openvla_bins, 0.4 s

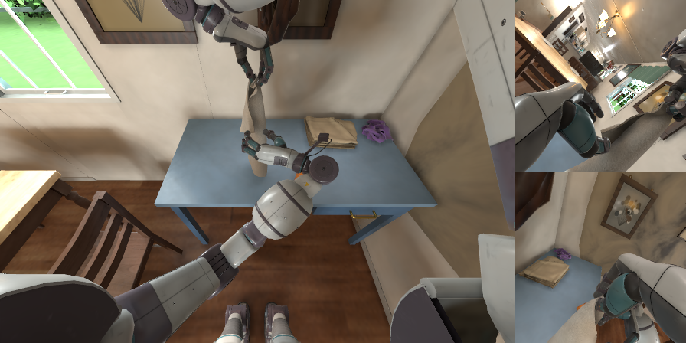R 0 -295 537, 19 51 84, 98 0 -22, 0, tips 17 46 154, 29 65 155, 6 68 155. L 1 -130 605, -40 -66 64, 92 -27 30, 46, tips 21 -25 153, 30 -91 154, 6 -92 154. Base. Head 0 52. Camera 1543, 0 -61 -79

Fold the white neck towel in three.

128 128 128 128 128 128 0 128 128 128 128 128 128 128 128 128 114 117 137 126 129 129 92 128 126 128 128 129 128 128 129 128 128 128 128 128 128
